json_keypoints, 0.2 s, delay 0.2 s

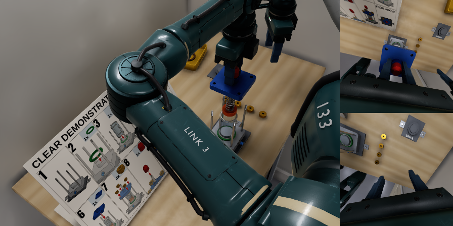R 372 -362 182, 1 1 -100, 65 -76 0, 66. L 363 -127 261, 0 0 -100, 11 -99 0, 27. Base. Camera 88 381 794, 46 -47 -76, -76 -64 -6
{"right": {"points": [371.1, -363.0, 301.7, 344.2, -329.7, 181.6, 399.5, -395.0, 181.7]}, "left": {"points": [363.0, -126.7, 381.4, 365.7, -150.5, 261.5, 360.4, -103.7, 261.3]}, "base": [0.0, 0.0, 0.000]}

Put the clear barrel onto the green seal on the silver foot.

{"right": {"points": [370.7, -362.7, 301.9, 343.9, -329.4, 181.9, 399.2, -394.8, 182.0]}, "left": {"points": [362.9, -125.8, 375.7, 364.1, -136.2, 255.8, 361.9, -116.4, 255.7]}}
